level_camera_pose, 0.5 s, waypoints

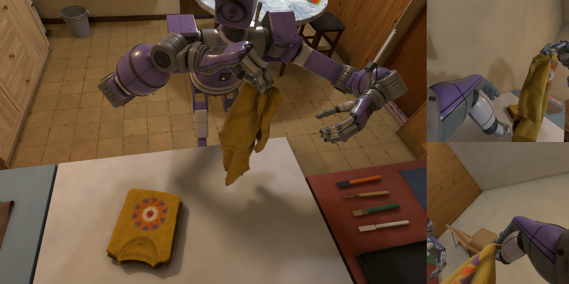R 128 344 435, 78 52 -35, 48 -85 -20, 0, tips 16 37 125, 23 52 126, 4 50 125, -12 47 122. L 342 523 490, -83 55 4, 18 21 96, 65, tips 15 -7 124, 21 -87 125, 4 -87 125, -12 -88 122. Base. Camera 1695, 4 79 62, 100 -5 0
R532586359578552465548415480000t500500500i500500500m500500500r500500500 L585631373417555504518521596065t500500500i500500500m500500500r500500500 B500500500

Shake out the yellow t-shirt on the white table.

R532586359583554483553416490000t503533484i496478490m501491495 L581625368411543511518513598065m500499500
